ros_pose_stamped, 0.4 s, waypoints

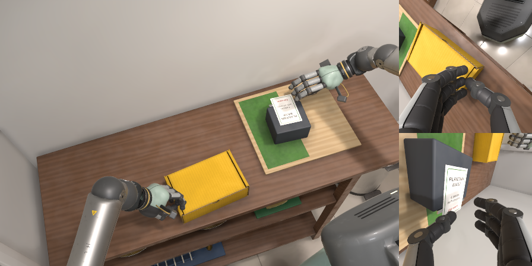R 597 -364 139, 31 81 -49, -7 54 84, 31, tips 0 -25 145, 23 23 147, 0 24 147, -23 23 147. L 497 176 124, -7 -49 -87, -35 83 -44, 0, tips 0 8 145, 23 -5 146, 0 -6 148, -23 -3 146. Base. Camera 70 283 1226, 46 -23 -86, -54 -84 -6
right_pose: {position: {x: 0.5967, y: -0.3641, z: 0.1395}, orientation: {x: 0.048, y: 0.863, z: 0.479, w: 0.156}}
right_gripper: {position: 0.0308}
right_thumb: {thumb_x: 0.0000, thumb_y: -0.0250, thumb_z: 0.1448}
right_index: {index_x: 0.0230, index_y: 0.0231, index_z: 0.1466}
right_middle: {middle_x: 0.0000, middle_y: 0.0235, middle_z: 0.1466}
right_ring: {ring_x: -0.0230, ring_y: 0.0232, ring_z: 0.1466}
left_pose: {position: {x: 0.4973, y: 0.1758, z: 0.1242}, orientation: {x: 0.165, y: -0.952, z: 0.244, w: 0.080}}
left_gripper: {position: 0.0000}
left_thumb: {thumb_x: 0.0000, thumb_y: 0.0078, thumb_z: 0.1448}
left_index: {index_x: 0.0230, index_y: -0.0051, index_z: 0.1457}
left_middle: {middle_x: 0.0000, middle_y: -0.0064, middle_z: 0.1475}
left_ring: {ring_x: -0.0230, ring_y: -0.0028, ring_z: 0.1459}
base: {forward: 0.0000, left: 0.0000, turn_left: 0.000}

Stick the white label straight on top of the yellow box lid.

right_pose: {position: {x: 0.6197, y: -0.4120, z: 0.1009}, orientation: {x: 0.135, y: 0.819, z: 0.539, w: 0.143}}
right_gripper: {position: 0.0305}
right_thumb: {thumb_x: 0.0000, thumb_y: -0.0244, thumb_z: 0.1445}
right_index: {index_x: 0.0230, index_y: 0.0225, index_z: 0.1467}
right_middle: {middle_x: 0.0000, middle_y: 0.0232, middle_z: 0.1465}
right_ring: {ring_x: -0.0230, ring_y: 0.0229, ring_z: 0.1466}
left_pose: {position: {x: 0.4923, y: 0.1770, z: 0.1232}, orientation: {x: 0.181, y: -0.948, z: 0.246, w: 0.089}}
left_thumb: {thumb_x: 0.0000, thumb_y: 0.0045, thumb_z: 0.1433}
left_index: {index_x: 0.0230, index_y: -0.0052, index_z: 0.1456}
left_middle: {middle_x: 0.0000, middle_y: -0.0031, middle_z: 0.1459}
left_ring: {ring_x: -0.0230, ring_y: -0.0026, ring_z: 0.1458}
